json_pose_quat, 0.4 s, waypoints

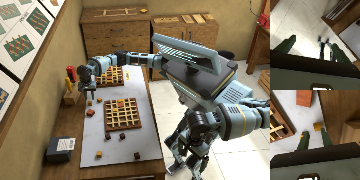R 569 -460 84, 0 0 -100, 83 -56 0, 35. L 477 337 252, 0 0 -100, 0 -100 0, 110. Base. Camera 956 653 1057, -44 -64 -63, -81 58 -3
{"right": {"position": [0.569, -0.460, 0.084], "rotation": [0.000, -0.884, -0.467, 0.001], "gripper": 0.035}, "left": {"position": [0.477, 0.337, 0.252], "rotation": [0.000, -1.000, 0.000, 0.000], "gripper": 0.110}, "base": [0.000, 0.000, 0.000]}

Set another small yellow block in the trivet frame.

{"right": {"position": [0.574, -0.469, 0.075], "rotation": [-0.003, -0.885, -0.465, -0.001]}}
